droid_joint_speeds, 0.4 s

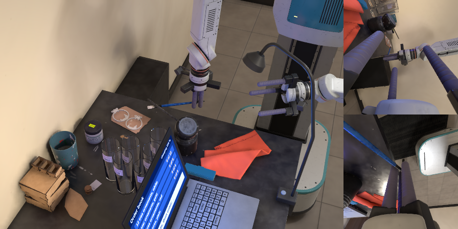R joints 135 10 -12 134 -65 3 -74, 380 -322 782, 2 -1 -100, -86 -51 -1, 11. L joints 18 43 111 132 -40 20 -29, 402 -104 912, 50 -87 -1, 1 0 100, 100. Torso joints 718. Camera 1542 -18 1964, -66 -23 -72, -34 94 1

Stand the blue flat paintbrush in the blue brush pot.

[0.46, 0.00, -0.06, -0.02, 0.45, -0.29, 0.44, 1.00, 0.00, 0.00, 0.00, 0.00, 0.00, 0.00, 0.00, 0.13, 0.000]
